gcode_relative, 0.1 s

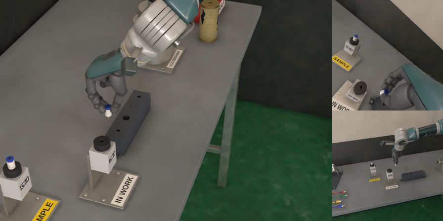R 637 -22 178, 0 0 -100, 98 -18 0, 6, tips 15 35 124, 23 55 125, 6 57 125, -10 41 57, -22 41 52. Base. Camera 414 776 836, 10 -77 -63, -99 -14 1

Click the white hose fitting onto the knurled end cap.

G91 G1 X0.5 Y14.0 Z0.0 A0.0 B0.0 C0.0 S0.0
